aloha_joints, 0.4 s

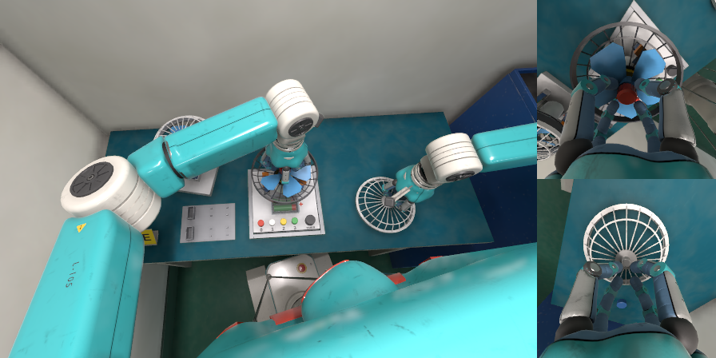R joints 42 67 -74 135 56 -78 107, 268 -272 83, 0 0 -100, 88 -47 0, 19, tips 0 -16 123, 16 0 123, 0 16 123, -16 0 123. L joints 69 16 -67 90 69 -95 155, 395 -7 162, 0 0 -100, -32 -95 0, 36, tips 0 24 123, 25 0 123, 0 -25 123, -25 0 123. Torso joints 521. Base. Camera 168 91 694, 37 -9 -93, -29 -96 -2
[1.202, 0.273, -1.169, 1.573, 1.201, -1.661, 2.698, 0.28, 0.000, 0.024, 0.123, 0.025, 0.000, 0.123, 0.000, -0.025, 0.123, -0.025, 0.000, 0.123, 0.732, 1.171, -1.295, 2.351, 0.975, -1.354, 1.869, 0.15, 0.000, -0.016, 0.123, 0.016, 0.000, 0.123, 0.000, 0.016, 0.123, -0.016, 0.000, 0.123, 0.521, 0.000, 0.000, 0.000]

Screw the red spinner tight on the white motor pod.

[1.179, 0.262, -1.145, 1.572, 1.175, -1.684, 2.910, 0.09, 0.000, 0.011, 0.119, 0.007, 0.000, 0.117, 0.000, -0.007, 0.117, -0.008, 0.000, 0.117, 0.731, 1.171, -1.295, 2.351, 0.975, -1.354, 1.869, 0.15, 0.000, -0.016, 0.123, 0.017, 0.000, 0.123, 0.000, 0.016, 0.123, -0.017, 0.000, 0.123, 0.521, 0.000, 0.000, 0.001]
